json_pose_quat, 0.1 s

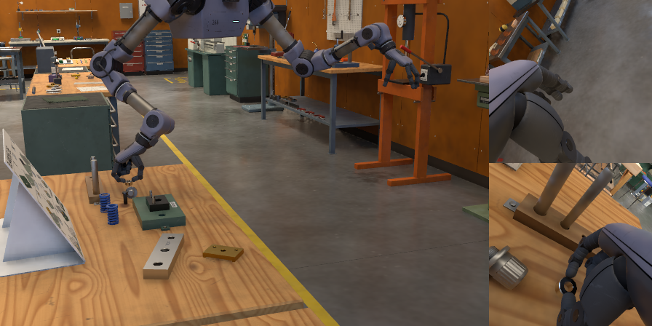R 33 -483 29, 0 0 -100, -72 -69 0, 10, tips 15 28 109, 22 61 110, 5 44 68, -12 41 60, -27 38 54. L 593 425 293, 0 0 -100, -100 0 0, 96, tips 15 12 123, 26 -105 124, 5 -106 125, -16 -106 122, -40 -102 103. Base. Camera 1474 -1772 571, -58 78 -25, 80 59 -1
{"right": {"position": [0.033, -0.483, 0.029], "rotation": [0.001, -0.920, 0.393, -0.002], "gripper": 0.010, "thumb": [0.015, 0.028, 0.109], "index": [0.022, 0.061, 0.110], "middle": [0.005, 0.044, 0.068], "ring": [-0.012, 0.041, 0.060], "little": [-0.027, 0.038, 0.054]}, "left": {"position": [0.593, 0.425, 0.293], "rotation": [0.000, -0.707, 0.707, 0.000], "gripper": 0.096, "thumb": [0.015, 0.012, 0.123], "index": [0.026, -0.105, 0.124], "middle": [0.005, -0.106, 0.125], "ring": [-0.016, -0.106, 0.122], "little": [-0.040, -0.102, 0.103]}, "base": [0.000, 0.000, 0.000]}

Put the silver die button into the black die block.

{"right": {"position": [0.035, -0.484, 0.040], "rotation": [0.001, -0.924, 0.383, -0.002], "gripper": 0.000, "thumb": [0.018, 0.040, 0.104], "index": [0.021, 0.050, 0.104], "middle": [0.005, 0.044, 0.067], "ring": [-0.012, 0.041, 0.059], "little": [-0.027, 0.039, 0.053]}}
